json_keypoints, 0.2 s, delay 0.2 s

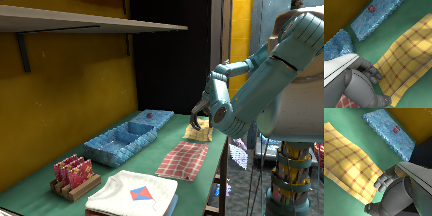R 376 -226 865, -26 -1 -96, 96 3 -26, 40, tips 15 19 125, 21 74 126, 4 73 125. L 370 -6 865, -26 -1 -96, -96 -3 26, 40, tips 15 -19 124, 21 -74 126, 4 -74 125. Base. Camera 169 944 1258, 38 -88 -30, -92 -38 -5
{"right": {"points": [407.9, -225.4, 980.9, 347.5, -227.2, 873.0, 405.1, -225.5, 857.3], "thumb": [15.1, 19.0, 124.6], "index": [21.0, 74.4, 125.8], "middle": [3.9, 73.2, 125.2]}, "left": {"points": [401.6, -5.3, 981.2, 341.0, -7.2, 873.4, 399.0, -5.2, 857.5], "thumb": [14.9, -19.1, 124.3], "index": [21.2, -74.2, 125.9], "middle": [3.6, -74.5, 125.3]}, "base": [0.0, 0.0, 0.000]}

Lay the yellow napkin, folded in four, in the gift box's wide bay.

{"right": {"points": [403.7, -230.5, 983.8, 342.7, -232.7, 875.9, 402.3, -231.1, 859.9], "thumb": [15.1, 18.3, 124.7], "index": [20.9, 75.0, 126.1], "middle": [3.8, 74.9, 125.0]}, "left": {"points": [398.7, -8.8, 984.7, 338.6, -8.5, 876.3, 398.2, -9.7, 860.8], "thumb": [15.1, -18.5, 124.6], "index": [21.1, -75.4, 125.8], "middle": [3.6, -74.9, 125.1]}, "base": [0.2, 0.1, 0.000]}
